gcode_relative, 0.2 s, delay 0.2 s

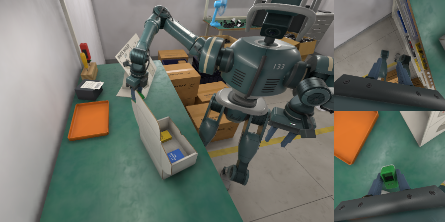R 309 -490 145, 0 -16 -99, -100 3 -1, 36. L 341 124 184, -1 0 -100, 0 -100 0, 40. Base. Camera 846 -71 632, -68 -32 -66, -45 89 3

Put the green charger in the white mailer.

T1 G91 G1 X12.7 Y40.1 Z2.9 A0.0 B-0.4 C13.2 S31.0
